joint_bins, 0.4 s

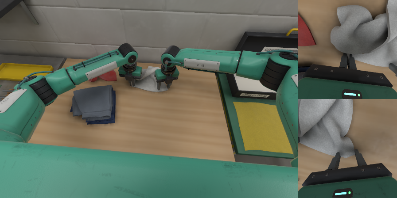R joints 78 19 -101 83 -97 71 -135, 606 -33 823, -2 7 -100, 35 -94 -7, 48. L joints 58 29 -71 86 62 -90 48, 620 143 815, 0 0 -100, -9 -100 0, 4. Torso joints 661. Base. Head 5 57. Camera 125 6 1439, 54 5 -84, 9 -100 0

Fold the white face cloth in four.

127 128 128 127 128 127 128 111 128 128 128 128 128 128 128 0 128 128 128 128 128 128
